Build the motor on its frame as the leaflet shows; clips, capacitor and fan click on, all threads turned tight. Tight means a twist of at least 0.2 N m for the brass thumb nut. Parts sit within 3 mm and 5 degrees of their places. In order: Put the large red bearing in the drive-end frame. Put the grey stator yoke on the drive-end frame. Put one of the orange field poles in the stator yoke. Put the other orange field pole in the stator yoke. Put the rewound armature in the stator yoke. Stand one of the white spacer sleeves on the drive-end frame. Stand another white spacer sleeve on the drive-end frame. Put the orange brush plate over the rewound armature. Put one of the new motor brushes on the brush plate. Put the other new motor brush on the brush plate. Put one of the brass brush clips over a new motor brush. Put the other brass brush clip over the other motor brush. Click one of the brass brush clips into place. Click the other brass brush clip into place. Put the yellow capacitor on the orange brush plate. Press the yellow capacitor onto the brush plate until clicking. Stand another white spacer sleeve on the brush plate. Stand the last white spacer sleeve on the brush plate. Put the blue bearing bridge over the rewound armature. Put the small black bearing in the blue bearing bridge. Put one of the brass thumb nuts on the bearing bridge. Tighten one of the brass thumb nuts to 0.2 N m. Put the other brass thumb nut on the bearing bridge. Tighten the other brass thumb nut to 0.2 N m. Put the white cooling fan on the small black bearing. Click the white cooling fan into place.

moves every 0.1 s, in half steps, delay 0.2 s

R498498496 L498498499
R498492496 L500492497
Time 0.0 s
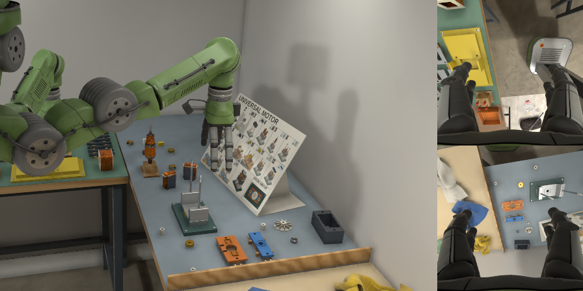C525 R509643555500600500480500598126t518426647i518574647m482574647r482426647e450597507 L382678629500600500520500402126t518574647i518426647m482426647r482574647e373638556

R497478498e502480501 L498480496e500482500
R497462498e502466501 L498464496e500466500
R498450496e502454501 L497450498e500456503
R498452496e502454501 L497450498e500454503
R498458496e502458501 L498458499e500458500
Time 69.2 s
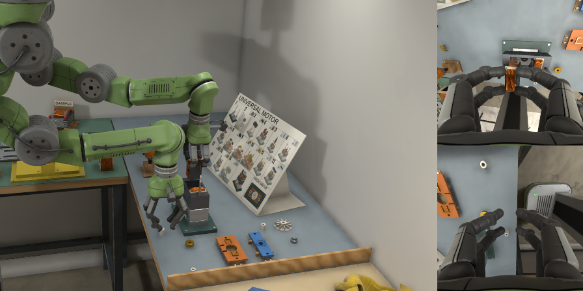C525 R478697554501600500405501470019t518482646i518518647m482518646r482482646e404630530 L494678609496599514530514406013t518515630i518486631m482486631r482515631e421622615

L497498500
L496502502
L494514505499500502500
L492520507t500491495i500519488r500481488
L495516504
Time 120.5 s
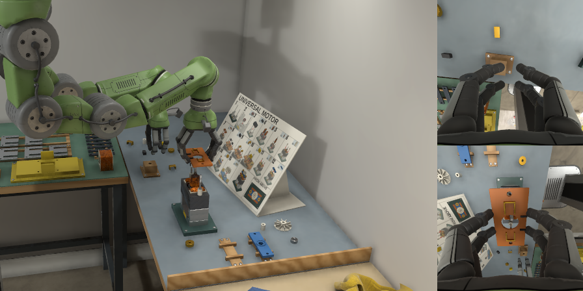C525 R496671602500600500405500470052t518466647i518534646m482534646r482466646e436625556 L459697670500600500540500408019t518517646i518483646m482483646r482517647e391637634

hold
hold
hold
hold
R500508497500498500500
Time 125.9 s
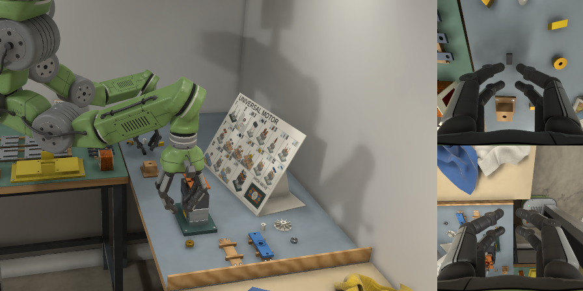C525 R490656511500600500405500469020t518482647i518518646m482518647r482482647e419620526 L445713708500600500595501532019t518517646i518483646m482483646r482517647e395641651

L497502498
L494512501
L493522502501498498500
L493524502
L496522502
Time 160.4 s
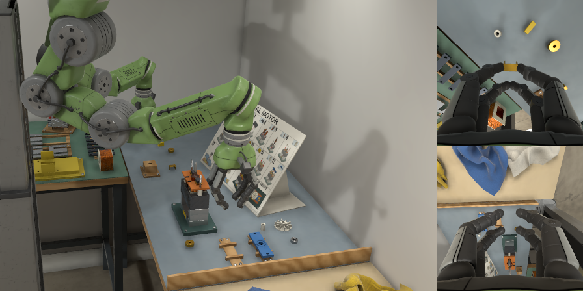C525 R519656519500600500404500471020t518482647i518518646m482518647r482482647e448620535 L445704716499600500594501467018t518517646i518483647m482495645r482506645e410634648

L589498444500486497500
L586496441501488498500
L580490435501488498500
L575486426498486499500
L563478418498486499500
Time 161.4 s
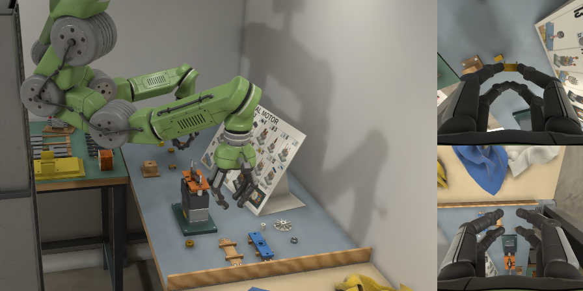C525 R519656519500600500404500471020t518482647i518518646m482518647r482482647e448619535 L482695677500600501600500491018t518517646i518483647m482495645r482506645e414634640

L517458406498488499500
L517456406497488500500
L516458405497488500500
L518456404498486499500
L518456404498486499500
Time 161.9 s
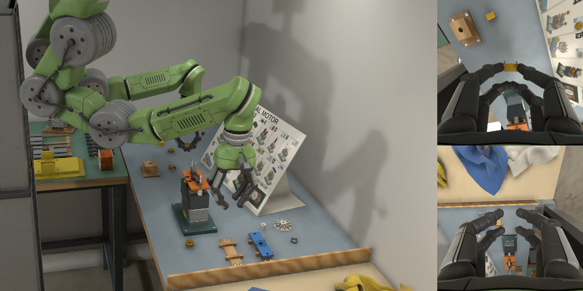C525 R519656519500600500404500471020t518482647i518518646m482518647r482482647e448619535 L487684652500600500600500502018t518517646i518483647m482495645r482506645e412632636

L518456404497488500500
L516458405499488502500
L517456406499488502500
L517458406498488499500
L517456406498488499500
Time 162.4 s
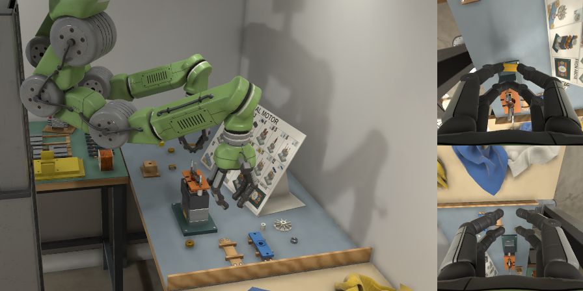C525 R519656519500600500404500471020t518482647i518518646m482518647r482482647e448620535 L492673627500600501599500514018t518517646i518483647m482495645r482506645e418629633

L516458405497488500500
L517460403497488500500
L518472401498486499500
L517488406500486500500
L511522431
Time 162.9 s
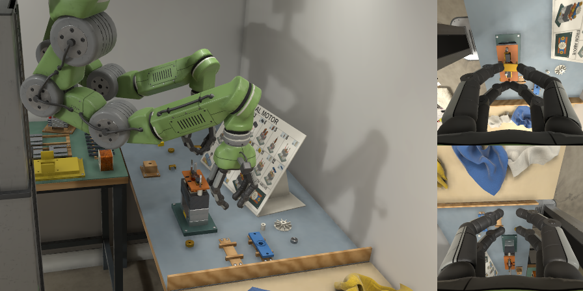C525 R519656519500600500404500471020t518482647i518518646m482518647r482482647e448620536 L498663601500600500597500526018t518517646i518483647m482495645r482506645e428624625

L505550464498496499500
L498554489
L497538500
L498520503
hold
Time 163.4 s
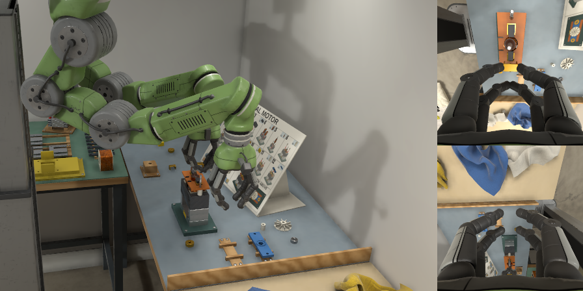C525 R519656519500600500404500471020t518482647i518518646m482518647r482482647e448619536 L499673590500600500595500530018t518517646i518483647m482495645r482506645e431630621

hold
hold
hold
hold
L495500504
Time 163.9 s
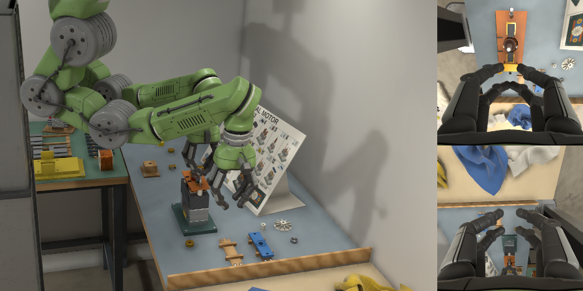C525 R519656519500600500404500471020t518482647i518518646m482518647r482482647e448620535 L500674590500600500595500530018t518517646i518483647m482495645r482506645e431631621

L494500505
L496498505
hold
hold
L498512499500498500500
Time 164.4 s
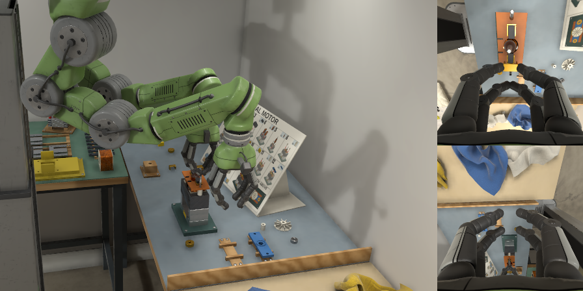C525 R519656519500600500404500471020t518482647i518518646m482518647r482482647e448619535 L499674591500600500595500530018t518517646i518483647m482495645r482506645e431631621

L500526500
L499532502
L499530502
L497526500
L497520500
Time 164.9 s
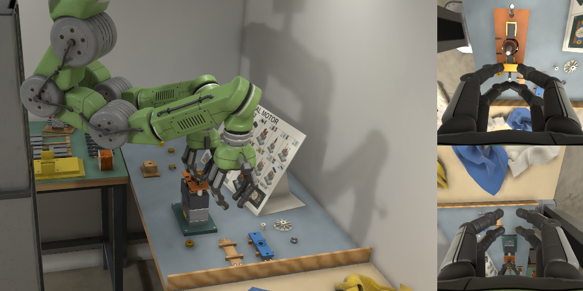C525 R519656519500600500404500471020t518482647i518518646m482518647r482482647e448620535 L500680591500600500595500531018t518517646i518483647m482495645r482506645e431634622

L497516500
L496514502
hold
L499502502
hold
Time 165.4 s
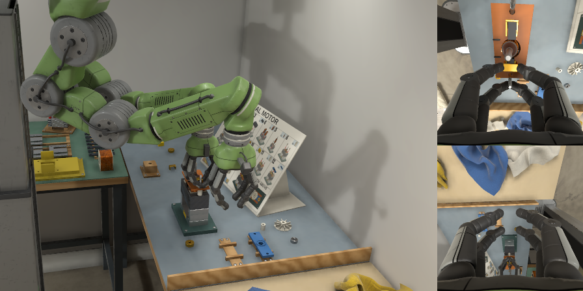C525 R519656519500600500404500471020t518482647i518518646m482518647r482482647e448619535 L500684591500600500595500531018t518517646i518483647m482495645r482506645e430636622

hold
Lt500491497i500513495m500511495r500489495
Lt500497499i500505499m500504499r500496499
Lt500501500i500499500m500499500r500501500
Lt500501500i500499500r500501500
Lt500502500i500499500m500498499r500502499
Lt500502500i500498500m500498500r500502500
Lt500506500i500495500m500493500r500507500
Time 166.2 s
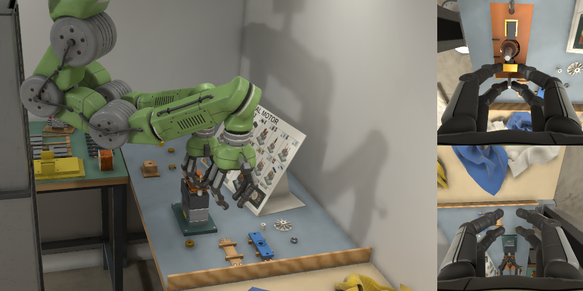C525 R519656519500600500404500471020t518482647i518518646m482518647r482482647e448620535 L500684591500600500595500531022t518519646i518481647m482493646r482508646e430636622

Lt500505500m500487501r500513501
Lt500502500i500498500
Lt500498500i500501500m500492501
Lm500496500r500504500
hold
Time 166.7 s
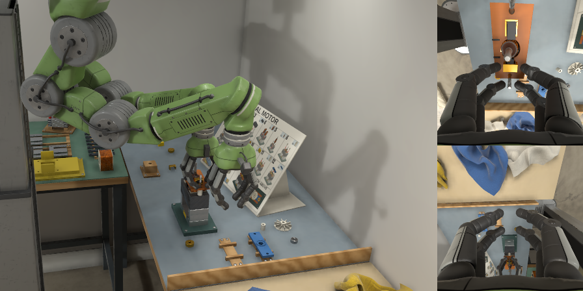C525 R519656519500600500404500471020t518482647i518518646m482518647r482482647e448619535 L500684591500600500595500531032t518524646i518477647m482481646r482519646e430636622

hold
L497478500
L496456502
L498432503
L496422509t500501500i500499500m500498500r500501500
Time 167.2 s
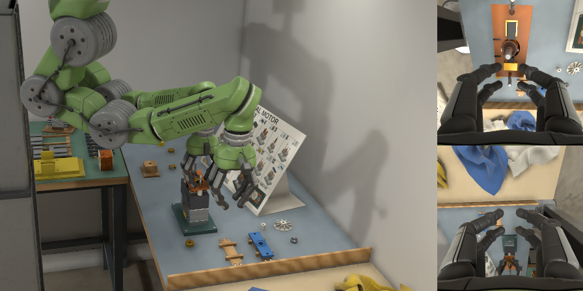C525 R519656519500600500404500471020t518482647i518518646m482518647r482482647e448619535 L500680591500600500595500531028t518522646i518478647m482478646r482522646e430634622

L488434536
L477458568500498503500r500501500
Re500502500 L472492589e459484535
L472520596500498500500e453502537
L470536597500496500500e452518532
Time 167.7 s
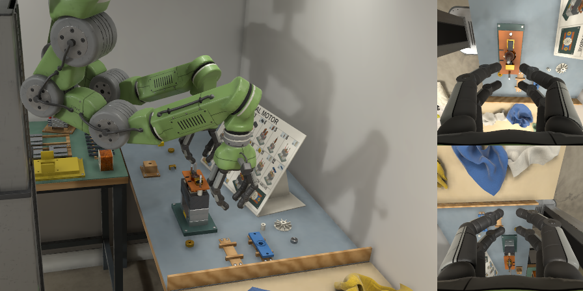C525 R519656519500600500404500471020t518482647i518518646m482518647r482482647e448620535 L496667603500600499595500531030t518523646i518477647m482476646r482523646e426627626

L471542593e455522527
L472542591502498501500
L472544591503498500500
L472544591
L472542591503496500500
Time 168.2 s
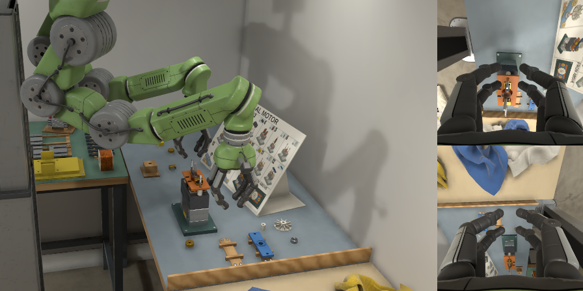C525 R519656519500600500404500471020t518482647i518518646m482518647r482482647e448620535 L489679630500600499594500534030t518523646i518477647m482476646r482523646e414632633

L472540591
L471542590500498500500
L472542591500498500500
L472542591
L472544591503498500500
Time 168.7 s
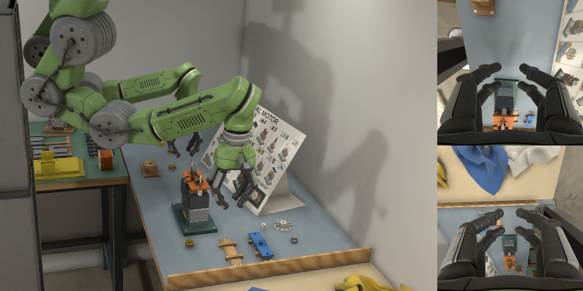C525 R519656519500600500404500471020t518482647i518518646m482518647r482482647e448620535 L482689652500600499593501536030t518523646i518477647m482476646r482523646e408636635

L472544589503496500500
L473548587
L477552582
L480558565503498500500
L486558542
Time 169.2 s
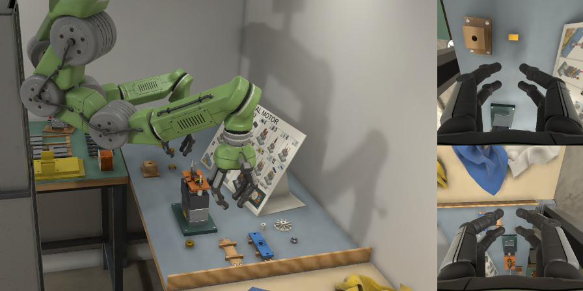C525 R519656519500600500404500471020t518482647i518518646m482518647r482482647e448620535 L475703677500600499593500538030t518523646i518477647m482476646r482523646e409639637

L493550520
L498534506
L500518500
hold
L498500499500500500500
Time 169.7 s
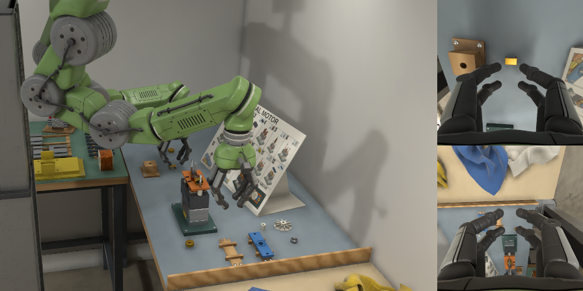C525 R519656519500600500404500471020t518482647i518518646m482518647r482482647e448620535 L474713681500600500592500539030t518523646i518477647m482476646r482523646e410642639

hold
L497500500e500512500
L499512502e500514500
L499524502500502500500
L499524502
L498522499
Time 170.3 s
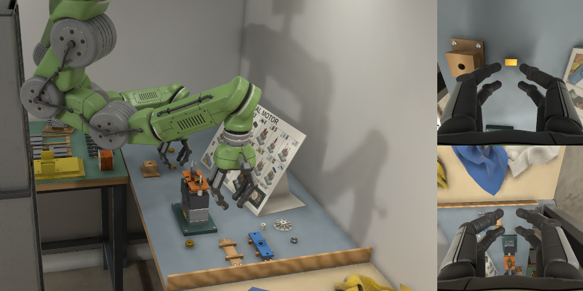C525 R519656519500600500404500471020t518482647i518518646m482518647r482482647e448620535 L474715681500600500592500538030t518523646i518477647m482476646r482523646e410644639

L498518499
L498512499
hold
hold
hold
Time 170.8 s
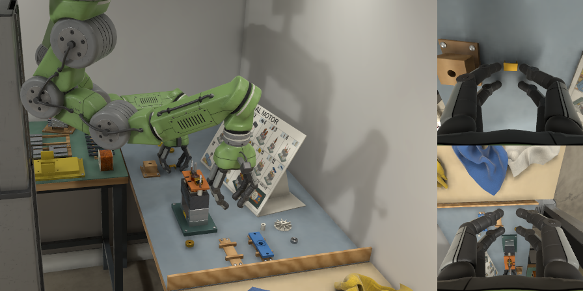C525 R519656519500600500404500471020t518482647i518518646m482518647r482482647e448620535 L474720681500600500593501538030t518523646i518477647m482476646r482523646e411645639

Lt500495500i500506500m500505500r500495500
hold
Lt500495500i500506499r500495500
Lt500495500m500505500r500495500
Lt501500500i500501499m500505500r500495500
Lt500501500r500495500
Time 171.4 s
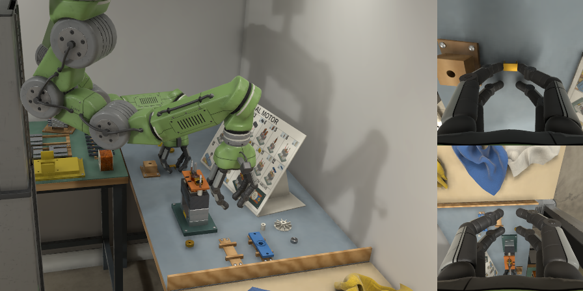C525 R519656519500600500404500471020t518482647i518518646m482518647r482482647e448620535 L474720681500600500593500538021t518518647i518481647m482482646r482518647e411645639

Lm500505500r500495500
Lm500505500r500495500
Li500500501m500505500r500495500
Lm500505500r500495500
Lm500505500r500495500
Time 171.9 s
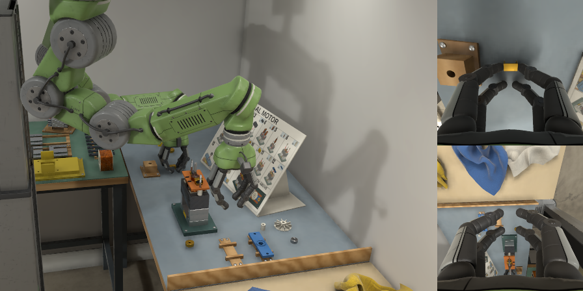C525 R519656519500600500404500471020t518482647i518518646m482518647r482482647e448620535 L474720681500600500593500538023t518520647i518481647m482489647r482510647e411645639

Li500501499m500505500r500495500
Lt500497499i500505498m500502499r500498499
Lt500492497i500512496m500508496r500492496
Lt500488495i500517494m500514492r500486492
Lt500487495i500518493m500516492r500484492
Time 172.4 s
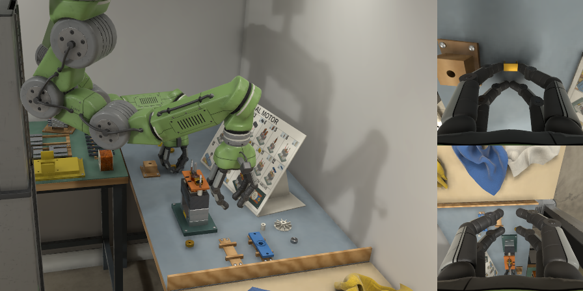C525 R519656519500600500404500471020t518482647i518518646m482518647r482482647e448620535 L474720681500600500593500538020t518519647i518482646m482493646r482506646e411645639

Lm500515493
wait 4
L498500499
hold
hold
hold
L498478499
L500454497500498500500
L501432488500484500500
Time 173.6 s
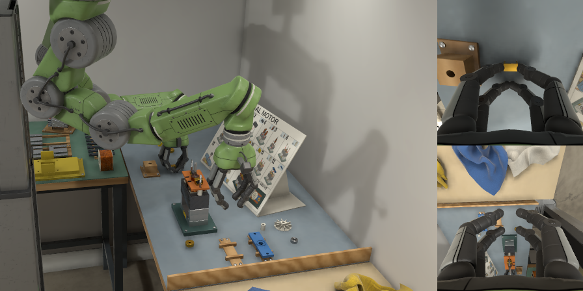C525 R519656519500600500404500471020t518482647i518518646m482518647r482482647e448620535 L474720681500600500593500538019t518518646i518483646m482494646r482505646e410645639

L505420474500466500500
L510418456500442500500
L515426439500422500500
L518440429497410500500
L519450427497406500500
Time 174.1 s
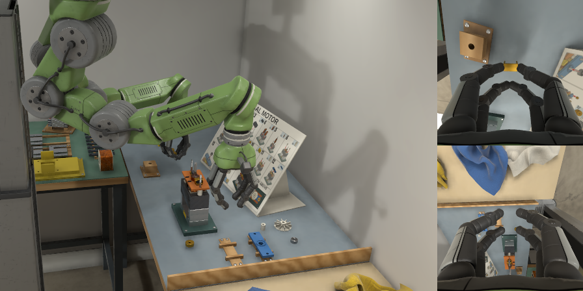C525 R519656519500600500404500471020t518482647i518518646m482518647r482482647e448620535 L477699672501600501571499570019t518518646i518483646m482494646r482505646e408642636

L518456429499406502500
L518458429499406502500
L518458429498406499500
L519456427498406499500
L516456427499406502500
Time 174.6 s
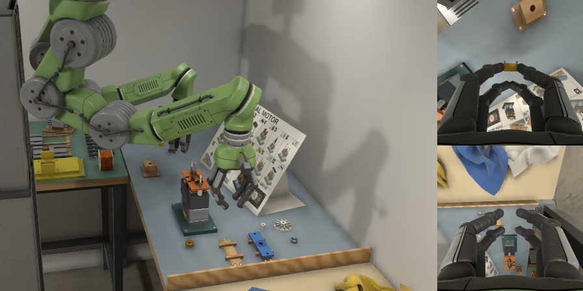C525 R519656519500600500404500471020t518482647i518518646m482518647r482482647e448620535 L481688655500600501502499600019t518518646i518483646m482494646r482505646e408642635

Re500502500 L518456429499406502500e522486497
L518458429498408499500
L518456429498408499500
L518458429498406499500
L518458429498406499500
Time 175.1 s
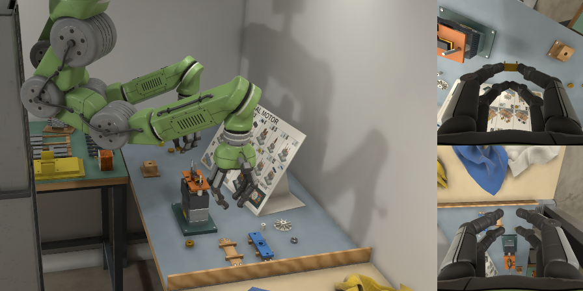C525 R519656519500600500404500471020t518482647i518518646m482518647r482482647e448620535 L486677636501600501426500568019t518518646i518483646m482494646r482505646e414639634

L518462429497408500500
L515468432499410502500
L513490442500422500500
L510514456498438499500
L505528476498464499500
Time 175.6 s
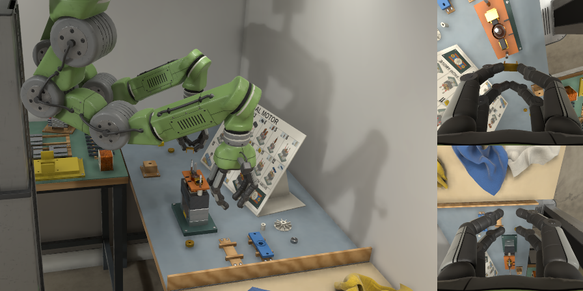C525 R519656519500600500404500471020t518482647i518518646m482518647r482482647e448620535 L491668617499600501400499491019t518518646i518483646m482494646r482505646e422633630

L500530493
L497520500
hold
hold
hold
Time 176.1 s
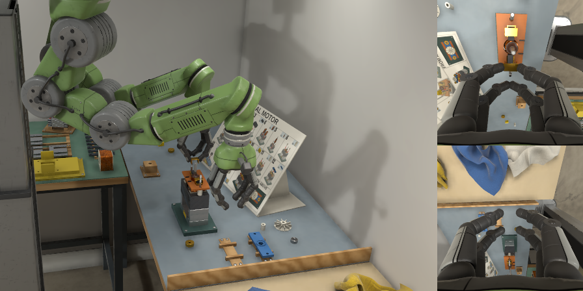C525 R519656519500600500404500471020t518482647i518518646m482518647r482482647e448620535 L493674613500600501405500470019t518518646i518483646m482494646r482505646e423638629

hold
L498508503
L497518508498502499500
L498524506
L498524503e493512502
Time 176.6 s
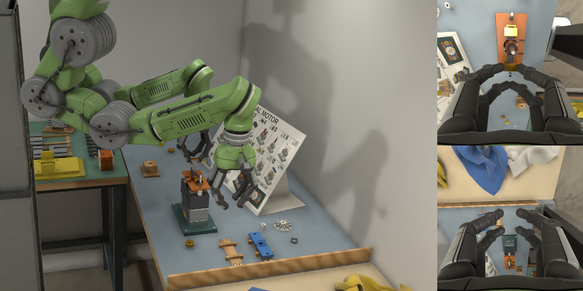C525 R519656519500600500404500471020t518482647i518518646m482518647r482482647e448620535 L493675613500600500405500470019t518518646i518483646m482494646r482505646e422640629

L497524500e494506501
L497522500
L497518500
L499512502
L497512500
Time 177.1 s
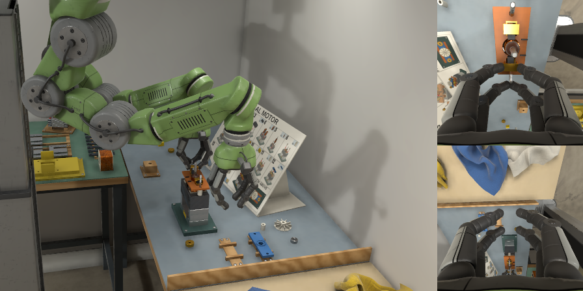C525 R519656519500600500404500471020t518482647i518518646m482518647r482482647e448620535 L493681613500600500404500471019t518518646i518483646m482494646r482505646e421643630

L497512500
L497508500
hold
hold
hold
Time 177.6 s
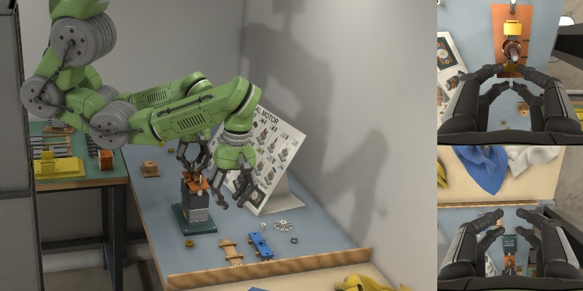C525 R518656519500600500404500471020t518482647i518518646m482518647r482482647e448620535 L493684613500600499404500471018t518517646i518483646m482494646r482505646e421644630

hold
hold
Lt500492498i500514495m500511495r500489495
Lt500497499i500505498m500504498r500496498
Lt500501500i500499500m500499500r500501500
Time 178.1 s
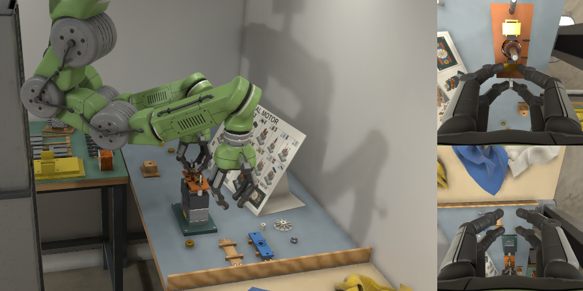C525 R519656519500600500404500471020t518482647i518518646m482518647r482482647e448620535 L493684613500600500404500471018t518518646i518483646m482494646r482505646e421644630

Lm500499500r500501500
Lt500501500i500498500m500498500r500502500
Lt500502500i500498500m500498500r500502500
Lt500506500i500494500m500493500r500507500
Li500496500m500488500r500513500
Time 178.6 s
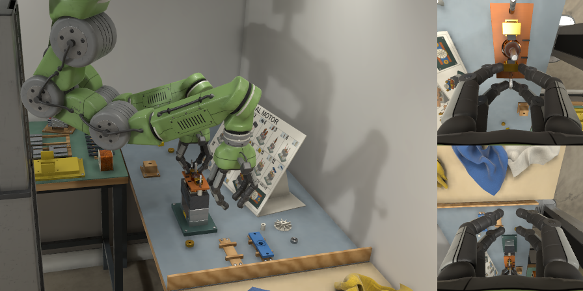C525 R519656519500600500404500471020t518482647i518518646m482518647r482482647e448620535 L493684613500600500404500471023t518520646i518481646m482492646r482507646e421644630

Lt500503500i500498500m500489500r500512500
Lt500499500i500501500r500509500
L497496500t500497500m500496500
L497488500
L499480502
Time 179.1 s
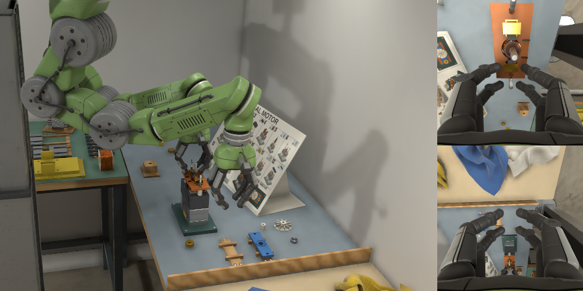C525 R519656519500600500404500471020t518482647i518518646m482518647r482482647e448620535 L493684613500600500404500471030t518524646i518478646m482479646r482521646e421644630

L497478500
L496480502
L497488500
L499494502
hold
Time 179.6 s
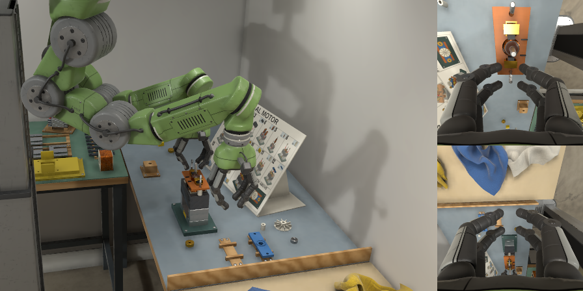C525 R519656519500600500404500471020t518482647i518518646m482518647r482482647e448620535 L493680613500600500404500471028t518522646i518478646m482478646r482522646e421642630

Lt500498500i500502500m500502500r500498500
L497500500t500495500i500505500m500504500r500496500
hold
Lt500495500i500505500m500504500r500496500
Lt500495500i500505500m500504500r500496500
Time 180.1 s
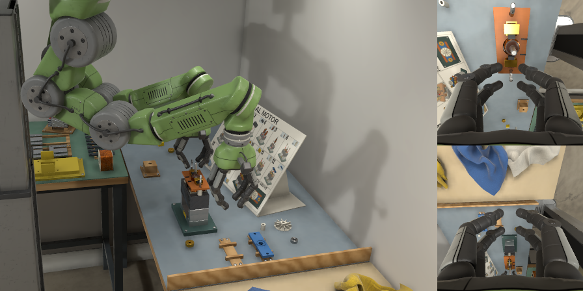C525 R519656519500600500404500471020t518482647i518518646m482518647r482482647e448620535 L493680613500600500404500471022t518519646i518481646m482481646r482520646e421642630

Lt500496500i500505500r500496500
Lt500495500i500505500m500504500r500496500
Lt500496500i500505500m500504500r500496500
Lt500496500i500505500r500496500
Lt500495500i500505500m500504500r500496500
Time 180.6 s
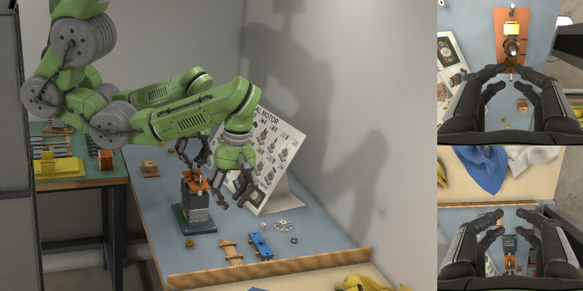C525 R519656519500600500404500471020t518482647i518518646m482518647r482482647e448620535 L493680613500600500404500471006t518511646i518489647m482486646r482513646e421642630

Li500505500m500504500r500496500
Lt500495500i500505500r500496500
L497500500m500504500r500496500
L497506500m500504500r500496500
L499514502i500503499m500504500r500496500
